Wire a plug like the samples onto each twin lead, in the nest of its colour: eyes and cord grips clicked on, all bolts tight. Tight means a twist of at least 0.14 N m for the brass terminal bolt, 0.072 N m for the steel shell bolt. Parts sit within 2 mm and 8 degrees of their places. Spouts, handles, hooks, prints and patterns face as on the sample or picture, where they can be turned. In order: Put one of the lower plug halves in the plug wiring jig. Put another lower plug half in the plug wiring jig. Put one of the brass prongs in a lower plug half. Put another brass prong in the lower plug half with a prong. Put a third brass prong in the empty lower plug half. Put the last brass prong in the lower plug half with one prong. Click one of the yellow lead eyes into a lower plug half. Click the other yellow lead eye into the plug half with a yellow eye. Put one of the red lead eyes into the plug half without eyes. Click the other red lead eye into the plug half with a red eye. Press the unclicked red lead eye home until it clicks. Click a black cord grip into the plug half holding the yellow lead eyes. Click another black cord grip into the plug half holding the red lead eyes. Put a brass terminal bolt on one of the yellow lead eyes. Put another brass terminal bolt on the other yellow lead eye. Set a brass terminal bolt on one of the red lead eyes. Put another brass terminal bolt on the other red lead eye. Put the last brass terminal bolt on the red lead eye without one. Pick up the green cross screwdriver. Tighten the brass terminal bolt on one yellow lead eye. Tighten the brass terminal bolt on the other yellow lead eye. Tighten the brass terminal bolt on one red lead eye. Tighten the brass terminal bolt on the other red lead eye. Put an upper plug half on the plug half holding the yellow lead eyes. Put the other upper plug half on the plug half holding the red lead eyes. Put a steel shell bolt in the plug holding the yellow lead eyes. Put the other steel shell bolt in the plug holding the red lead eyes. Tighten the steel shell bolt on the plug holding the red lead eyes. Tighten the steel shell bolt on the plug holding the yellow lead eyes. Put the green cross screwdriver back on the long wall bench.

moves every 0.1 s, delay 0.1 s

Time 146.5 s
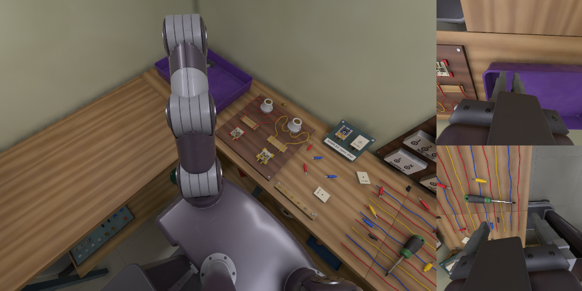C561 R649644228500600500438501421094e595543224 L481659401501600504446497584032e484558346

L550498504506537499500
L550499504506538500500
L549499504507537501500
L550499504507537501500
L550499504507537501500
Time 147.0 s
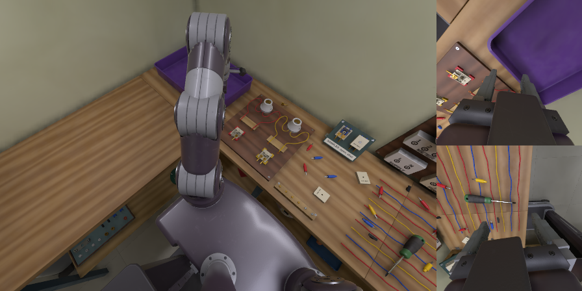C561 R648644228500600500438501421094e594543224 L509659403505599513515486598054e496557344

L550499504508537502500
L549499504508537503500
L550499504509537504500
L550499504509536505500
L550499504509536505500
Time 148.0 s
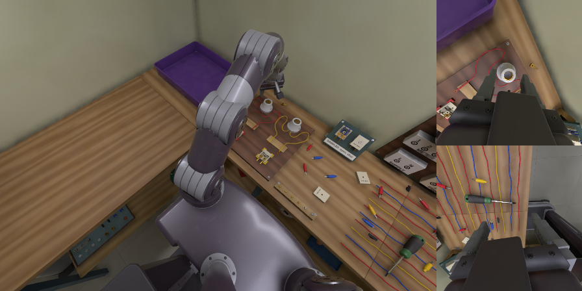C561 R648644228500600500438501421094e594543224 L564659408515594531599485496054e523565343

L547518509510530507500
L537527510507521505500
L526532510505512503500
L515530509503506501500
L507525507
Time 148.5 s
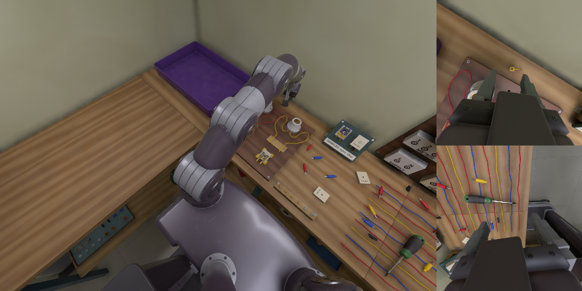C561 R648644228500600500438501421094e594543224 L585671413518592536590500456054e535583345

L503516504
L501510502
hold
L499501500
hold
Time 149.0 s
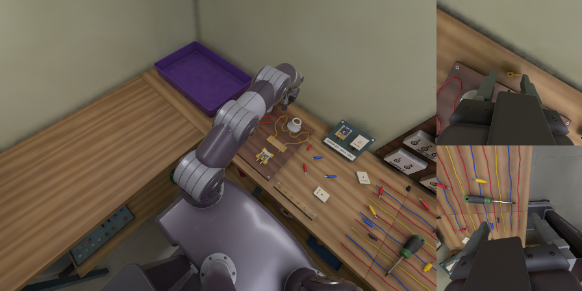C561 R648644228500600500438501421094e594543224 L587678415519591537589500455054e538592347

hold
L499499500
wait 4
L503502500502498499500
L508505500504495499500
L510507499504494498500
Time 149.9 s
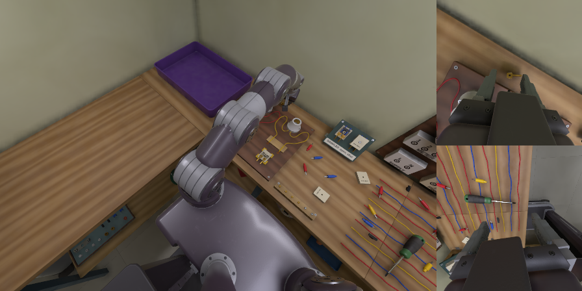C561 R648644228500600500438501421094e594543224 L588679415518590539590500457054e538592347

L510506499504494498500
L505508499
L501508500501499499500
L499508500
L499506500
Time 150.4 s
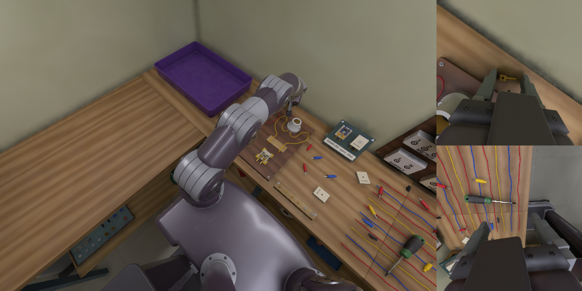C561 R648644228500600500438501421094e594543224 L592684415517588544593500464054e541598346

L499504500
hold
hold
L499501499
L499499499500500500496
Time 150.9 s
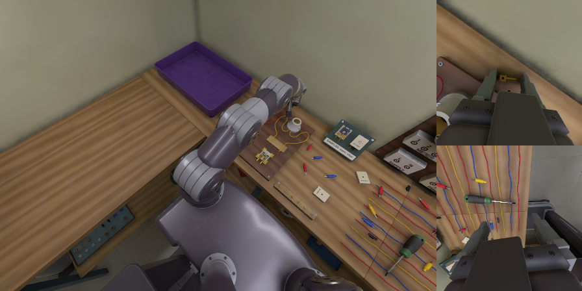C561 R648644229500600501438501421094e594543224 L592684415517588544593500464054e542599346

L499498499
L499498499500500500496
hold
L499499499500500499496
hold
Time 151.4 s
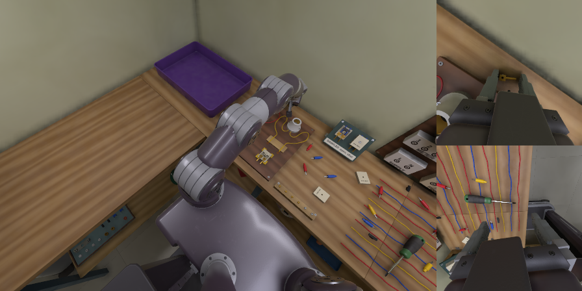C561 R648644228500600500438501421094e594543224 L592684415517588544593500464042e541598345

L498499500500500500496
hold
L499499499500500500496
hold
L499499499500500500496
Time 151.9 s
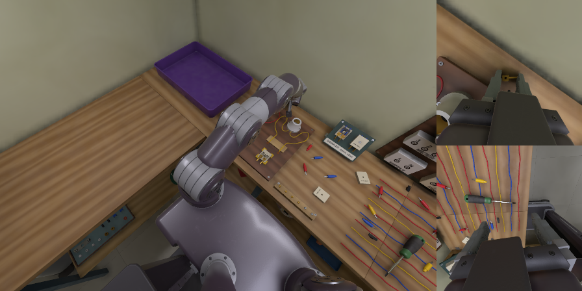C561 R648644228500600500438501421094e594543224 L592684415518588544593500464034e541598345

hold
L499499500500500500496
hold
L499499500500500500496
hold
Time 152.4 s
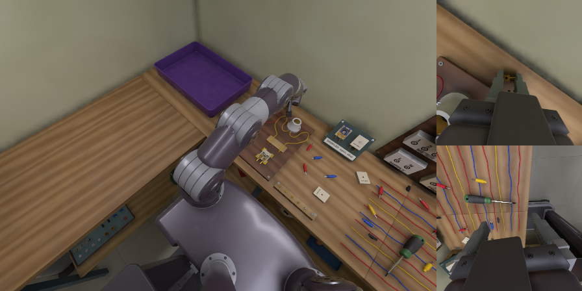C561 R648644228500600500438501421094e594543224 L592684415517588544593500464022e541598345

L499499499500500500496
hold
L499499499500500500496
hold
L499499500500500500496
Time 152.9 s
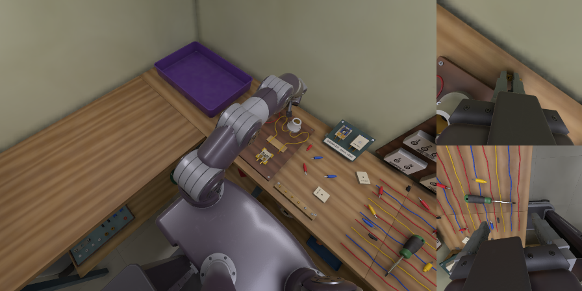C561 R648644228500600500438501421094e594543224 L592684415517588544593500464014e541598345

hold
hold
hold
L499494500
L498488499500501500500
L492488493499508501500
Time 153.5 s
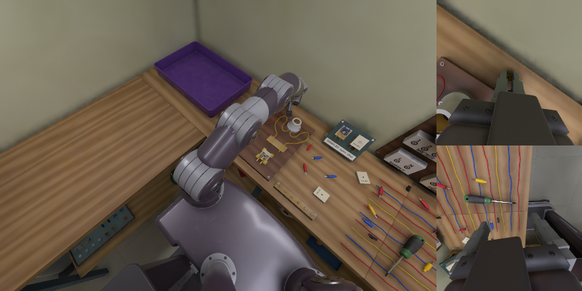C561 R648644228500600500438501421094e594543224 L592682415517588544593500463014e541597345

L485490488497515502500
L478494483496522503500
L473498478495529503500
L471499476496532502500
L470499475497532501500
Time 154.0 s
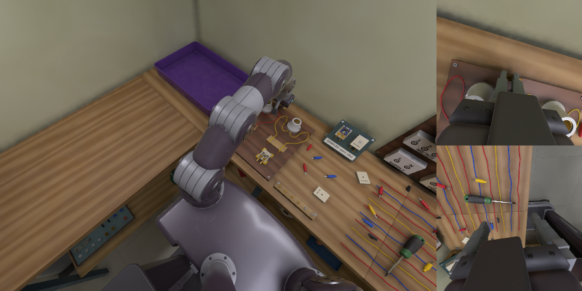C561 R648644228500600500438501421094e594543224 L581679406528591530572501430014e534584346

L470499475498532500500
L466500475498532499500
L463499477499530498500
L463501479501528499500
L474500482501525496500
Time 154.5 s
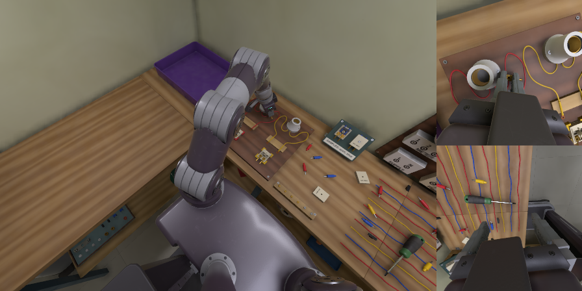C561 R648644228500600501438501421094e594543224 L566679393542590508521499402014e520577347

L482501484501520496500
L490506490501513497500
L495511495500506498500
L497510497500502499500
L497512497
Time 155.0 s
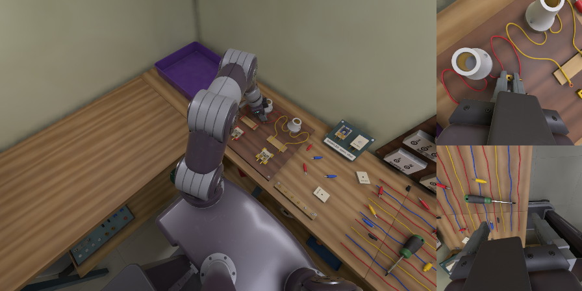C561 R648644229500600501438501421094e594543224 L560681389549587498494501400014e513579348

L498512497499500502500
hold
L498512497
hold
L498512497499500502514
hold
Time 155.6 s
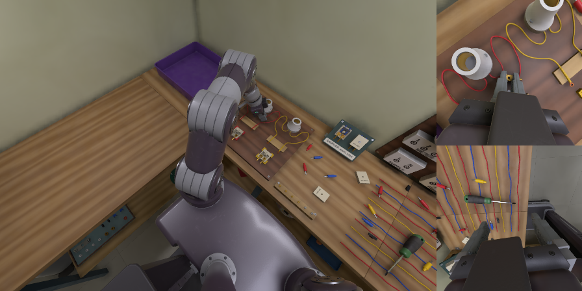C561 R649644229500600501438501421094e594543225 L560681389549587498494501400014e513579349

hold
hold
hold
hold
L499506495
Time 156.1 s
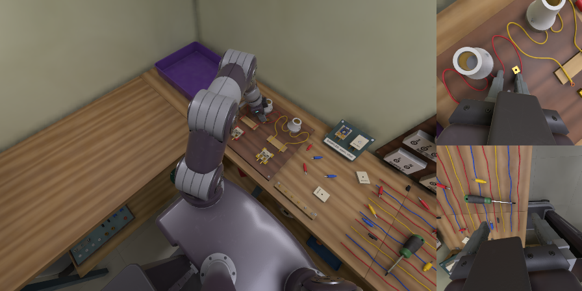C561 R649644229500600501438501421094e594543224 L559681389548588498494501400027e514579349

L499499495
L499489495
L499479497500499501500
L499478498496492501500
L499484498491484503490
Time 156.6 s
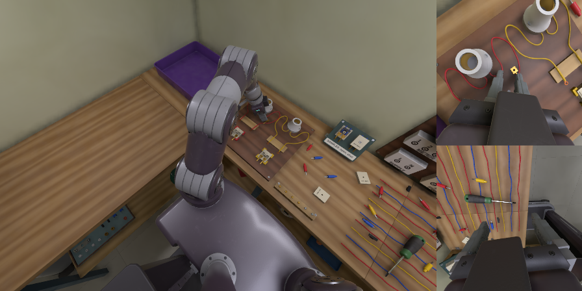C561 R648644228500600500438500421094e594543223 L559676387547588498495501400028e513575346

L500490499488476504500
L500496498486470505500
L499499497485468505500
L498500497485467505500
L498500498486467505500
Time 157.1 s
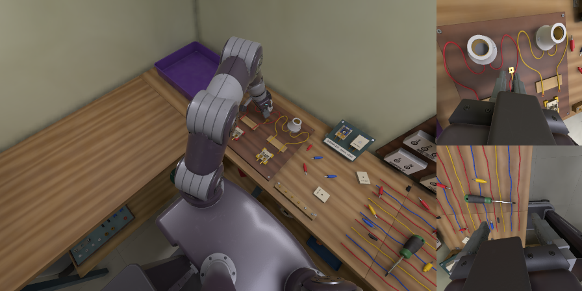C561 R648644228500600500438501421094e594543224 L559672386541591498541480411018e515570344

L499500497487466506500
L499500497487466506500
L499499498488466505500
L498499497489466505500
L498500497489465505500
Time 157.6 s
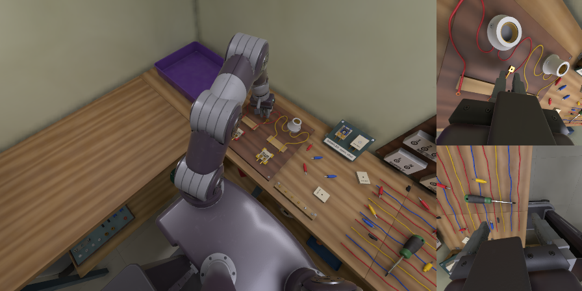C561 R648644228500600500438501421094e594543224 L558672385533594499587469461018e517568344

L499500497489465505500
L499500498490465505500
L498500497491465505500
L498499497492465505500
L499499497493465505500
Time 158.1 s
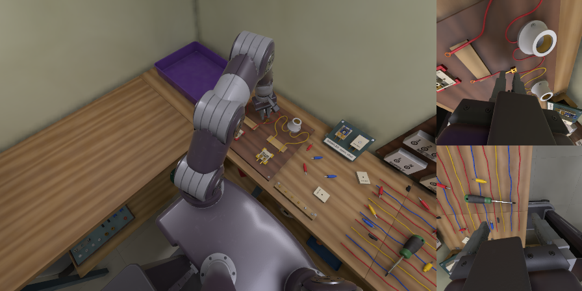C561 R648644228500600500438501421094e594543224 L558672384524597499593477529018e520566344

L499499497493464505500
L499500497493464505500
L499500497494464505500
L498500498495464505500
L498499498496464504500
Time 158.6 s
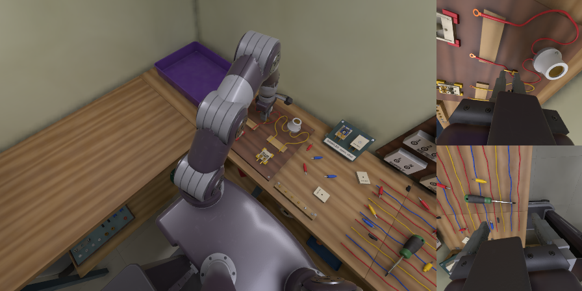C561 R648644228500600500438501421094e594543224 L558673383515599499555492583018e523566343

L499499497497464504500
L499499497497464505500
L498499497497464505500
L498500497498464504500
L499500498499468504500
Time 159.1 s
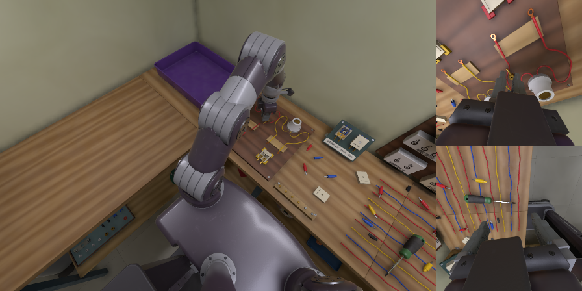C561 R648644228500600500438501421094e594543224 L557672382507600500489501599018e526566342

L499500498499472504500
L499501498500478503500
L499503499500484502500
L499505499500491501500
L499506499500497500500
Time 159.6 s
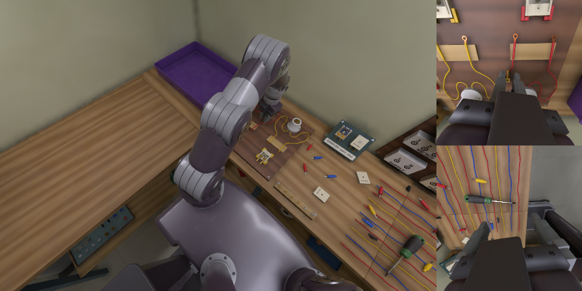C561 R648644228500600500438501421094e594543224 L557674381500600500444500583018e528567341

L499504499
L499501500
hold
hold
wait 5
L499501499498500503495
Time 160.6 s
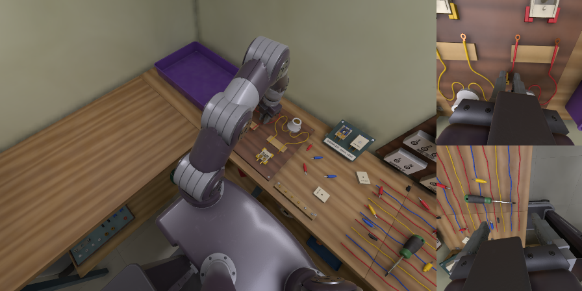C561 R648644228500600500438501421094e594543224 L557676381500600500442500582018e528568342

L498502499495500507500
L498504498492500511500
L498505498491500512500
Re501501500 L498504499494501509500e511516508
Re501502500 L499502499e507506505
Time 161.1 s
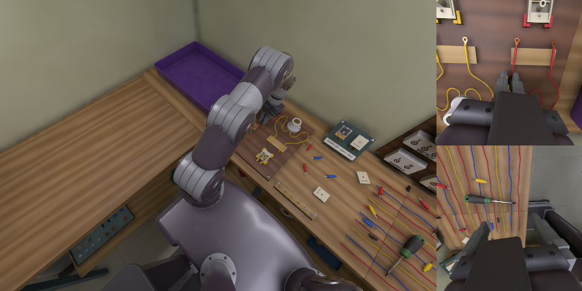C561 R648644228500600500438501421094e594543224 L556678380484598489442500582013e532576345

L498501499499500501500
hold
hold
hold
L499503499502500498500
L499506499503500497500
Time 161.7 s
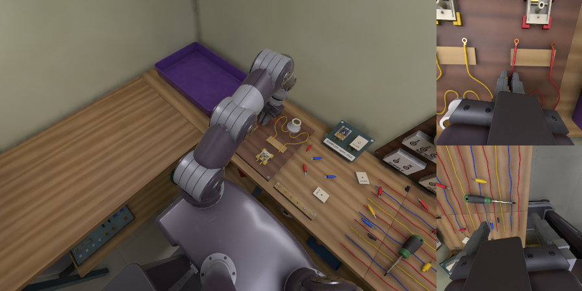C561 R648645228500600500438501421094e594544224 L556679380482598487442500582013e534579346

L499506499
L499506499
hold
L499501500
L499499500500500499487
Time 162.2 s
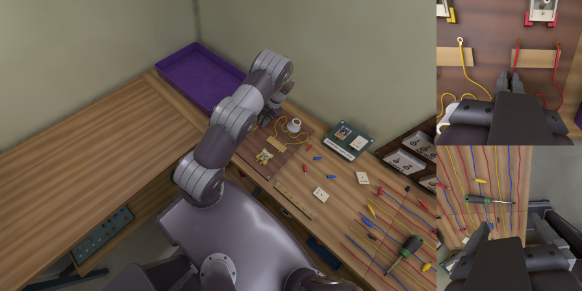C561 R648645228500600500438501421094e594544224 L556682380484598490442499582013e534579346

hold
hold
hold
hold
hold
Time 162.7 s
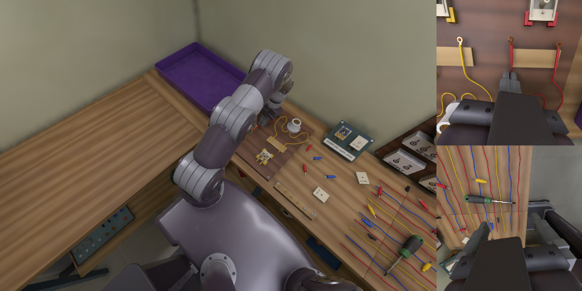C561 R648645228500600500438501421094e594544224 L556682380485598490442500582003e534579346

hold
hold
hold
L499496499
L499491499
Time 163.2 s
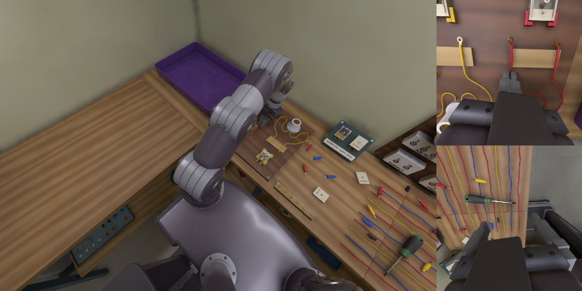C561 R648645228500600500438501421094e594544224 L556682380485598490442500582003e534579346

L498488499
L496487498
L496490498
L497494499
L498496499
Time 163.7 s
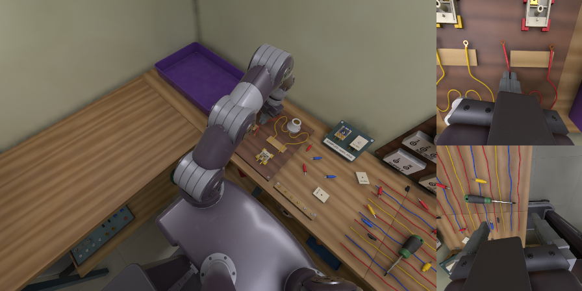C561 R648645228500600500438501421094e594544224 L555677379485598490442500582003e532575345

hold
hold
hold
hold
hold
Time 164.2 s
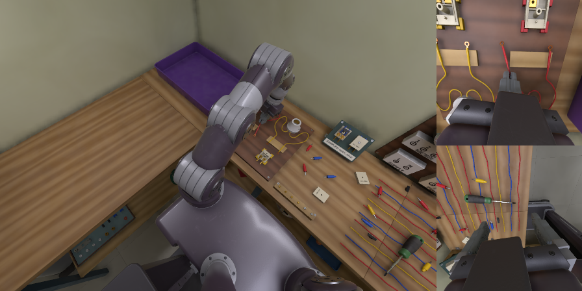C561 R648645228500600500438501421094e594544224 L555676379485598490442500582003e532574345

hold
hold
hold
L499496501500502500500
L498493504500504500500
L497495508501508500500
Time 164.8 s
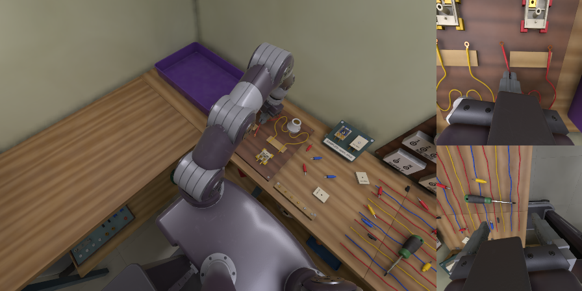C561 R648645228500600500438501421094e594544224 L555676379485598490443500582003e532574345

L497500510501512500500
L498508507500509500500
L498513503500504500500
L498513501
L499510499
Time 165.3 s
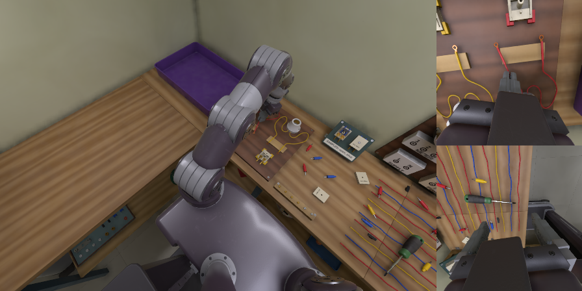C561 R648645228500600500438501421094e594544224 L554678383483598492456500590003e532577346

L500507499
L499504499
L499502499
hold
hold
